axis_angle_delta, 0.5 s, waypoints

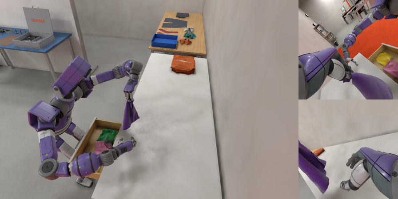R 555 -92 990, -31 81 -49, 93 36 0, 50, tips 15 14 124, 21 79 125, 4 80 125, -13 80 121. L 518 89 1185, 8 -14 -99, 10 99 -13, 0, tips 12 -43 125, 22 -49 125, 8 -55 128, -12 -47 122. Base. Camera 869 -733 1956, -19 73 -66, 96 27 2

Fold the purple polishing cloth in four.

right position: 0.2 -0.6 -0.2; rotation: 0.25 0.13 -0.96 2.2; gripper: 5.0; thumb: 0.0 0.1 0.0; index: 0.0 0.0 0.0; middle: 0.0 0.0 0.0; ring: 0.0 0.0 0.0
left position: 1.4 1.0 0.2; rotation: 0.21 -0.70 0.69 10.1; thumb: 0.7 -3.7 -2.1; index: -0.3 2.1 -1.1; middle: -0.3 1.6 -0.8; ring: 0.0 0.0 0.0
base: 0.0 0.0 0.0
